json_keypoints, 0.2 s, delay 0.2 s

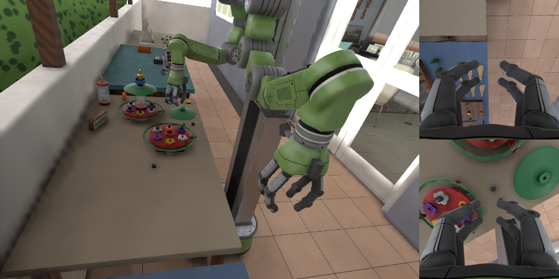R 304 -75 148, 0 2 -100, -58 -81 -1, 26, tips 19 -21 146, 18 21 146, -18 21 146, -18 -21 146. L 133 654 269, 0 0 -100, -100 3 0, 36, tips 18 26 146, 18 -26 146, -18 -26 146, -18 26 146. Base. Camera 390 944 611, -22 -81 -54, -97 18 13
{"right": {"points": [304.4, -77.3, 267.8, 317.4, -56.5, 148.0, 290.5, -94.3, 147.5], "thumb": [18.8, -21.3, 146.3], "index": [18.4, 21.0, 146.3], "middle": [-18.4, 21.2, 146.4], "ring": [-18.4, -21.0, 146.2]}, "left": {"points": [132.9, 654.5, 389.3, 105.1, 655.2, 269.3, 160.7, 653.4, 269.3], "thumb": [18.4, 25.7, 146.4], "index": [18.4, -25.9, 146.4], "middle": [-18.4, -26.0, 146.4], "ring": [-18.4, 25.9, 146.4]}, "base": [0.0, 0.0, 0.000]}

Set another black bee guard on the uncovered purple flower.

{"right": {"points": [314.8, -111.4, 200.1, 333.4, -96.7, 80.2, 297.1, -125.2, 79.9], "thumb": [18.8, -21.4, 146.3], "index": [18.4, 20.7, 146.2], "middle": [-18.4, 21.6, 146.5], "ring": [-18.4, -20.3, 146.0]}, "left": {"points": [133.0, 655.0, 389.0, 104.9, 655.8, 269.0, 161.0, 654.0, 269.0], "thumb": [18.4, 25.8, 146.4], "index": [18.4, -25.8, 146.6], "middle": [-18.4, -25.8, 146.6], "ring": [-18.4, 25.7, 146.5]}}
